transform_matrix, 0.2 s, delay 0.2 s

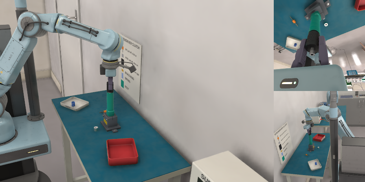R 313 463 200, -1 -1 -100, 95 -30 -1, 27. Base. Camera 1323 72 669, -81 42 -41, 44 90 3
matrix: 0.298 0.954 -0.009 0.313 0.954 -0.299 -0.008 0.463 -0.010 -0.006 -1.000 0.200; gripper: 0.027
base: 0.000 0.000 0.000

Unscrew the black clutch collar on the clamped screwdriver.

matrix: -0.557 0.830 -0.011 0.312 0.830 0.558 -0.001 0.472 0.005 -0.010 -1.000 0.201; gripper: 0.000
